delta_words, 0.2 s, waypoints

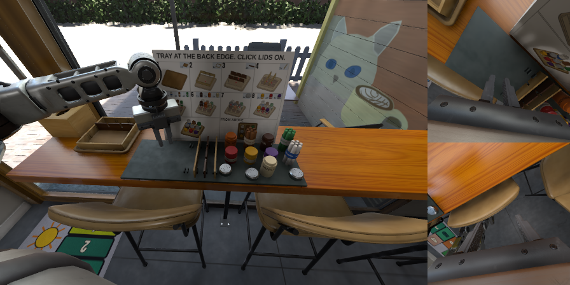R 510 224 159, 0 100 0, 96 0 -30, 70. L -150 324 356, 0 100 0, 91 0 40, 18. Base. Head 17 43. Camera 408, 0 68 73, 100 0 0

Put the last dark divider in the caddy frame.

R right 0 L right 98 down 3 near 5 cw 20 B500500500 E499500
